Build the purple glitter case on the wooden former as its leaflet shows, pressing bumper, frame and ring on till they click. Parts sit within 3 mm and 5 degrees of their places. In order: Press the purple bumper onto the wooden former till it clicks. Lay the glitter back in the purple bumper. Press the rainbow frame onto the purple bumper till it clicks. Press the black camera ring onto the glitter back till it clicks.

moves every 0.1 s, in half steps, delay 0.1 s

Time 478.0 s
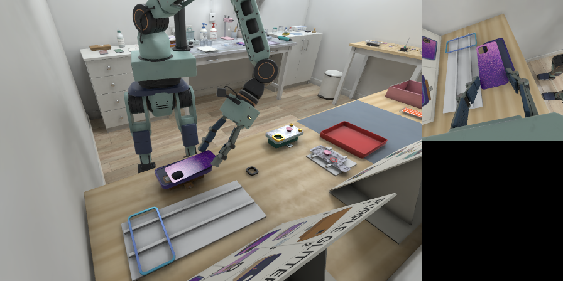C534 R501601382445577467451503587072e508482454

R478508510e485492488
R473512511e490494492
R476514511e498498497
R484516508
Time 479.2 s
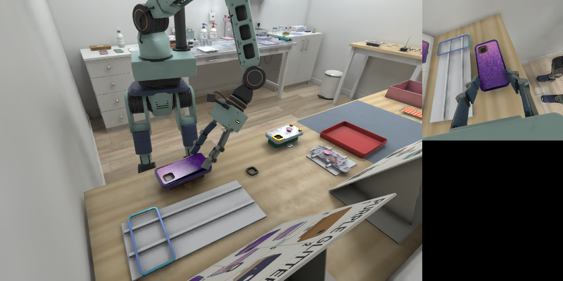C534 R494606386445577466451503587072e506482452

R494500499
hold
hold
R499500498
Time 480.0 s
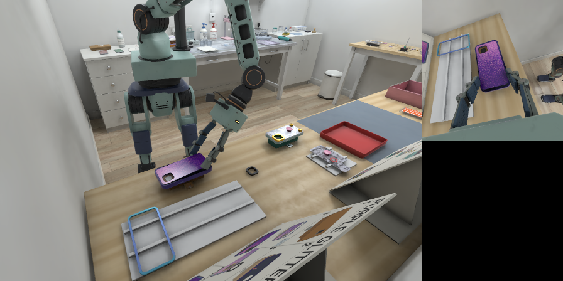C534 R494606385445577467451503587072e506481452

hold
hold
hold
hold
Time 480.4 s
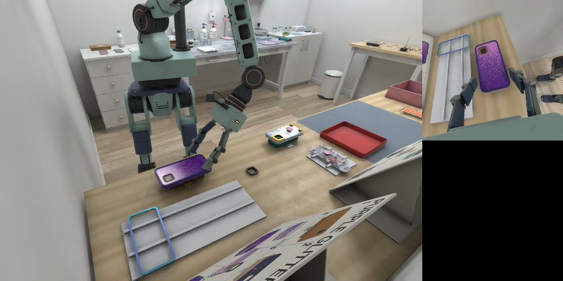C534 R494606385445577467451503587088e506481452

R503490501502494499500
R504478499503486498500
R502468499505476497500
R498466494506470494500
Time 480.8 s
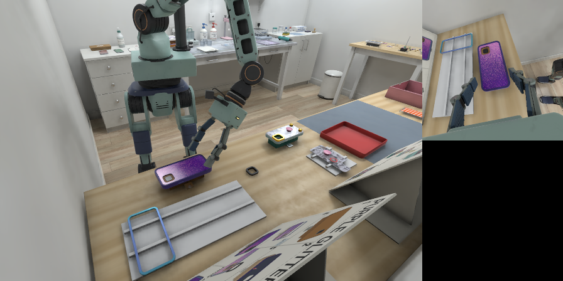C534 R494603385449578464445502583088e505478453

R486474486507466493500
R473484475510466493503
R464494468510466493500
R461500466507464493500
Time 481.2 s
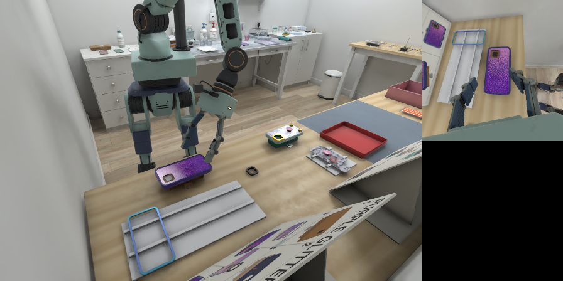C534 R490598381463583457425501567088e497468454

R462502468507464493500
R467502469508464494504
R468504466508466494500
R469506465507466493500
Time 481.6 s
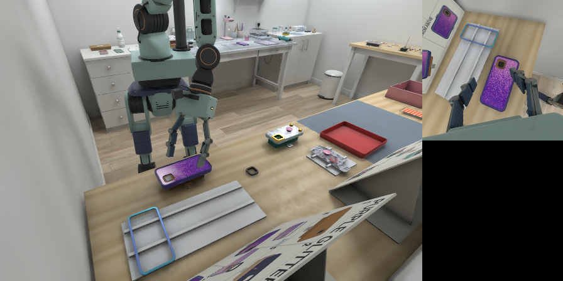C534 R482599374480587455410502543092e489464451

R470508460501466494500
R472508458496470498503e570546515
R476508453490470499500e595572520
R473506439486466500500e585588505
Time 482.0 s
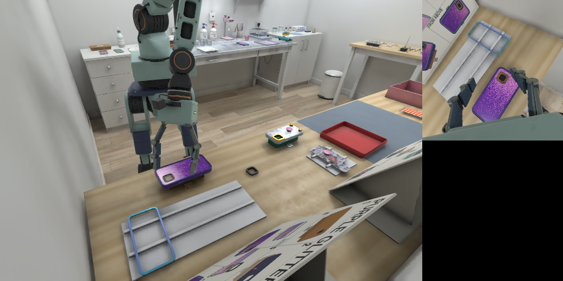C534 R475601366494588452402505520095e491467448

R474506429483464499500e555588482
R474510426481464501503
R478512428481466501500
R478514431483466499500
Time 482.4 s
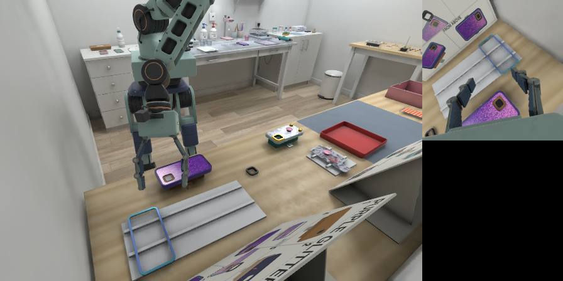C534 R470602351508581442400505493098e502485445

R480514434484468498500
R480516438484468498500
R483514446486470500500e469556454
R487510456487476499503
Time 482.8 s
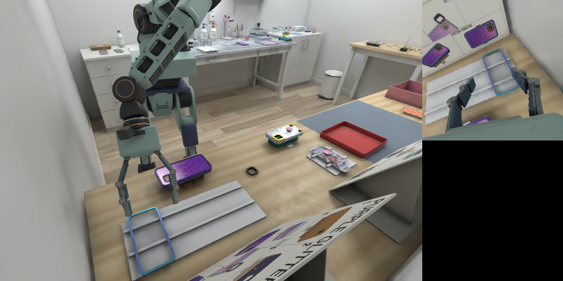C534 R465605336524574438405503468098e497499432

R489508466490482499503
R492506477494488499500
R496504486497494499500
R499500496497498499500
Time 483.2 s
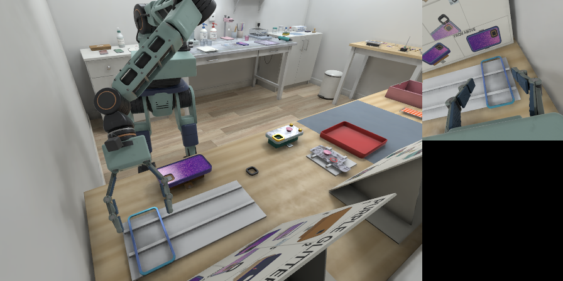C534 R463606330532571437410501456101e490506426

R500500500
hold
hold
hold
R503514491
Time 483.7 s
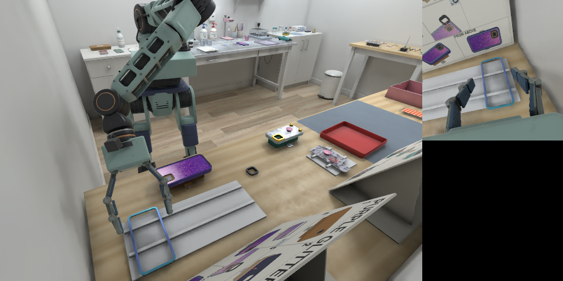C534 R463607329532570436411500455101e490507425

R508526483
R507532486
R504530492e503530498
R501526497e504526499
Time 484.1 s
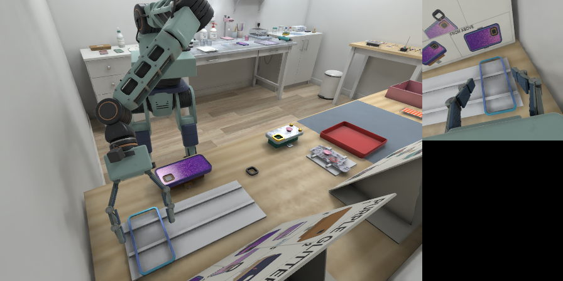C534 R464612327532570437411501455101e489510424

R502518499e498514497
R500508500
hold
hold
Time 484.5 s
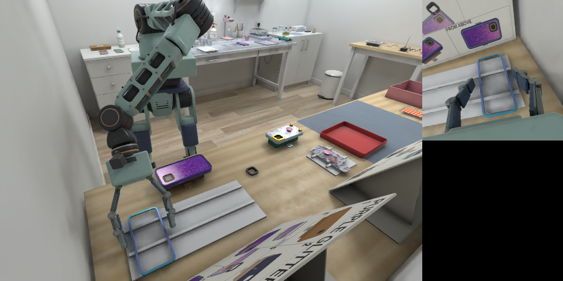C534 R465615326532570436411500455101e489514423

R500500500500502500495
hold
hold
hold
R500500500500500500473
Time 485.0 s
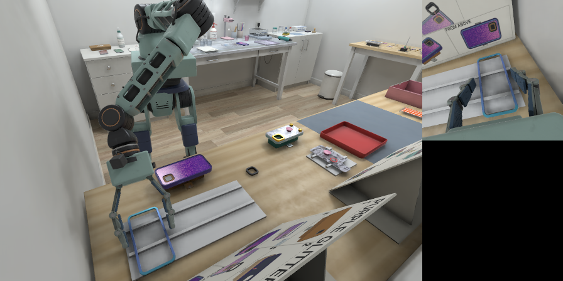C534 R465615326532570436410500456096e489514423

hold
hold
hold
hold
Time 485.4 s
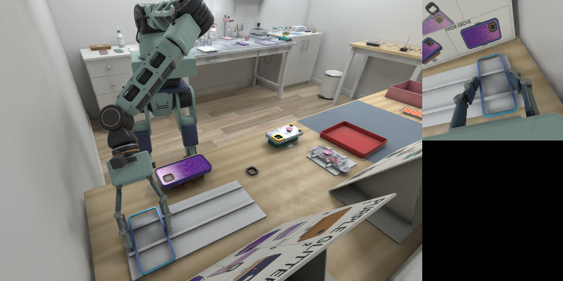C534 R465615326532570436410500456079e489514423

hold
hold
hold
R498490501500506500500
R497478502500514500500
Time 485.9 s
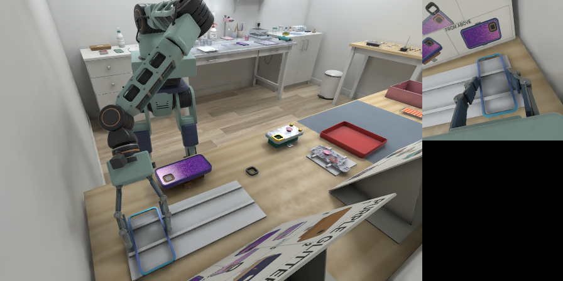C534 R465615326532570436410500456078e489514423

R500468507500522500500
R502462513500528500500
R506464523501532502500e547460545
R513470530501536502500e553464554
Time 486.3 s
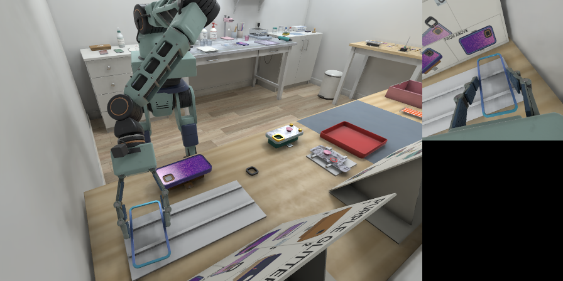C534 R464609328522570432404501470078e494507428

R520478537498536501500
R522484543498536501500
R522486543500536500500
R523486542503536501500e540476560
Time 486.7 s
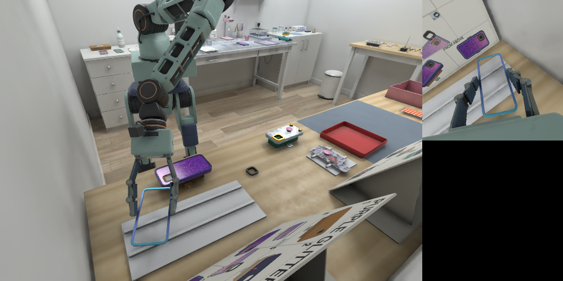C534 R468604336503570428400501497078e506500441

R522488540501536502500e540488560
R521490539500534500500e534490554
R520492540500534500500e523486545
R519494543500536500500e513476537
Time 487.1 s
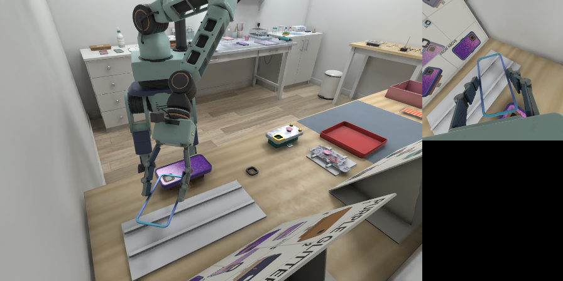C534 R473601346484570431403501524078e514496454

R523496545500536500500e506476527
R524500547501536502500e499474517
R525500548501536502500e491472508
R523502549500534500500e486474497
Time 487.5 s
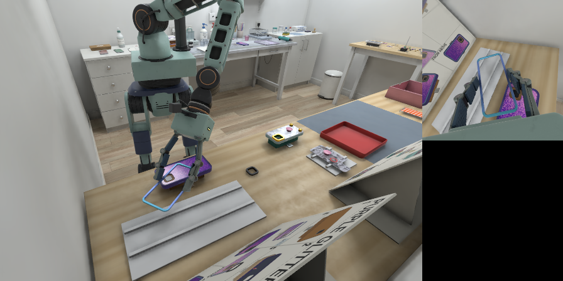C534 R478600356465570438413501550078e516491460

R523504552502534499500e482472491
R523504552502536499500e482480483
R524506554502536499500e483488482
R523508552502534499500e488496482
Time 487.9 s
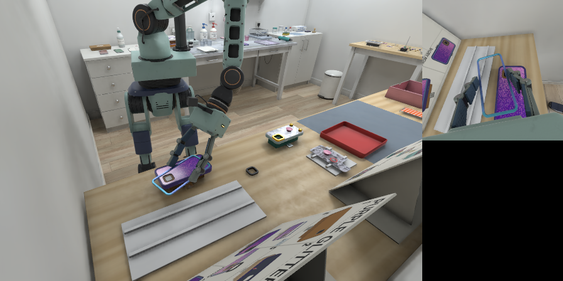C534 R483601367450570449429501571078e513486459

R519508543502528499500e488500479
R515508533501522502500e487502477
R508506523501516502500e489504481
R506504516502512499500e491502487
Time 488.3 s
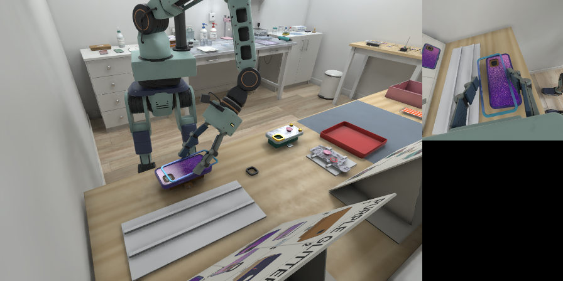C534 R488602377440570461446501584078e511486455

R503502508e494500492
R501500502500502500500e498500497
hold
hold
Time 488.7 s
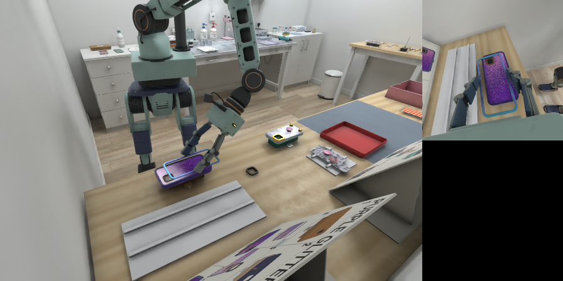C534 R488603379439571465451500587078e510486454

R483504499e491494489
R467510498e482492481
R467514498
R478516500
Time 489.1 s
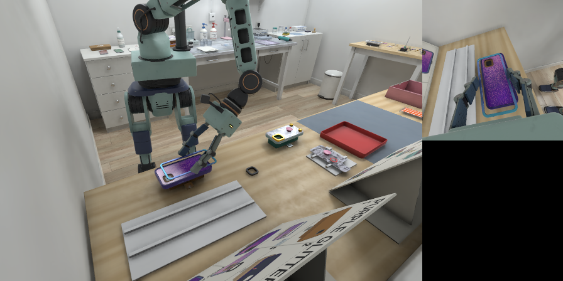C534 R485604378438570465451500587078e508485452

R488514501
R494512499
hold
R502500499499500498510
